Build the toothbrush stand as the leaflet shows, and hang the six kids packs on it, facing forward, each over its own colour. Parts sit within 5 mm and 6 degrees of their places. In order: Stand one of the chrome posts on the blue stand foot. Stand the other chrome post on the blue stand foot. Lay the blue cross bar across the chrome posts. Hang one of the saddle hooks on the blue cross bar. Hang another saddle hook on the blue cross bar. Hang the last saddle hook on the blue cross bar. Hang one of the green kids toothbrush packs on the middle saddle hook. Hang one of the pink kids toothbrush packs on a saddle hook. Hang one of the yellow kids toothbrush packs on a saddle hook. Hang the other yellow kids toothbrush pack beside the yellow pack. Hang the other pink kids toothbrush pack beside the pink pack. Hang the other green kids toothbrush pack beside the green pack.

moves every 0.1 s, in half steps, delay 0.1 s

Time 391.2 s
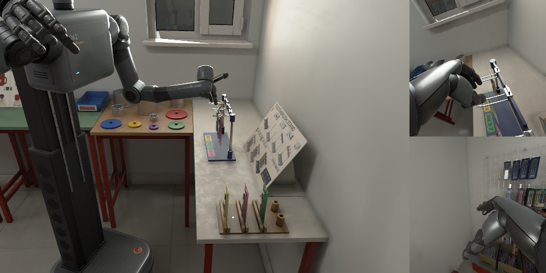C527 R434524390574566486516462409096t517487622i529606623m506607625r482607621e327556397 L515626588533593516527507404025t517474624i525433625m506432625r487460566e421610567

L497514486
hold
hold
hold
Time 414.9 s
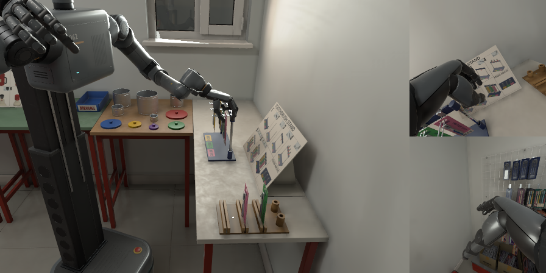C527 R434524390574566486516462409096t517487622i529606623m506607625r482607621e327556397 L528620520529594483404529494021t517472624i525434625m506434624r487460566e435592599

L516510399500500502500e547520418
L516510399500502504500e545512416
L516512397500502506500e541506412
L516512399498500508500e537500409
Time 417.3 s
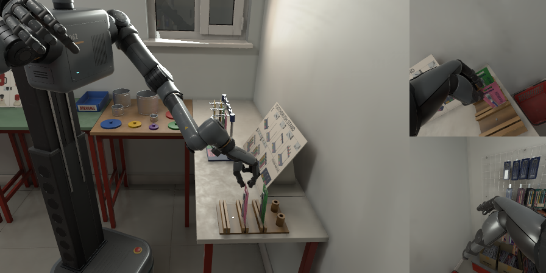C527 R434524390574566486517462409096t517487622i529606623m506607625r482607621e327556397 L539645444510598482401510495008t517465624i525441625m506441624r487460566e457582524

Lt500496500i499505500m500505500
Lt500495500i500505500m500505500
Lt501492497i500504498m500503498
Lt503478490i499510495m500509494r500499498
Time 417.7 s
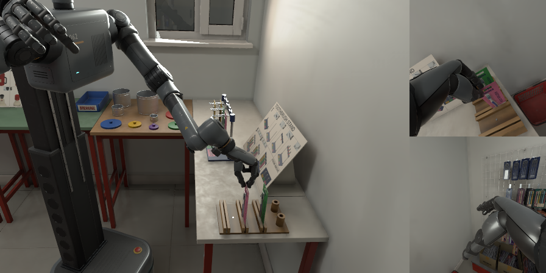C527 R434524390574566486517462409096t517487622i529606623m506607625r482607621e327556397 L539645444510598482401510496000t517462624i524446625m506446625r487460566e457582524

Lt505465481i499516491m500515490r500500497
L500496500t506464480i499518491m500517490r500500497
L500470500i498519491r500500497
L498444502r500500497
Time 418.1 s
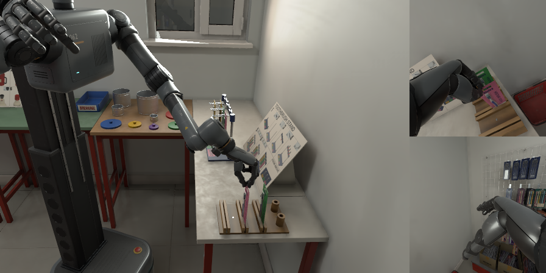C527 R434524390574566486517462409096t517487622i529606623m506607625r482607621e327556397 L539645444510598482401510496000t516459623i524446624m506446624r487460564e457582524

L493434514r500500497
L489440532m500517490r500500497
L480454557e515524583
L471468583r500499498e508530604
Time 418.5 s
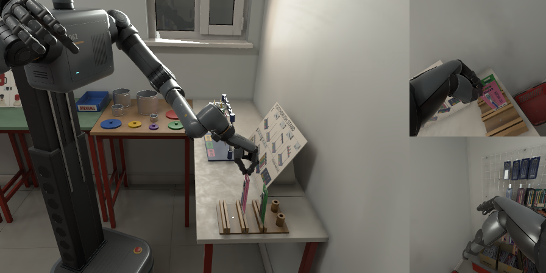C527 R434524390574566486517462409096t517487622i529606623m506607625r482607621e327556397 L538632448511598482401510495000t516459623i524446624m506446624r487460560e460585533

L466478599e492534608
L466482601500500500500e480530603
L464484601r500499498e474524601
L464482601e470518599
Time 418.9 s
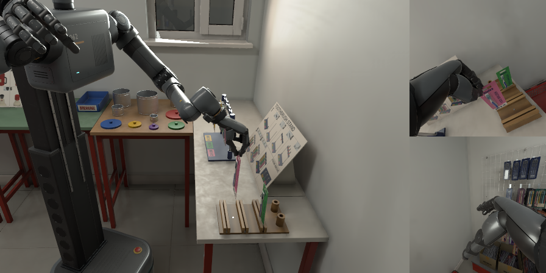C527 R434524390574566486517462409096t517487622i529606623m506607625r482607621e327556397 L532626467511598482401511495000t516459623i524446624m506446624r487459558e459591555

L464480599502500498500e466512595
L464480599502498496500e462506593
L464480601500498496500e458498592
L466480601500500496500
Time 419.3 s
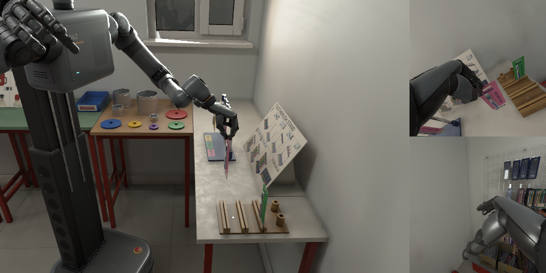C527 R434524390574566486517462409096t517487622i529606623m506607625r482607621e327556397 L524621489514597482401513494000t516459623i524446624m506446624r487458556e451594577

L466482601502500496500
L464488601502498496500
L464496601502498494500
L464502603502498492500e427462589
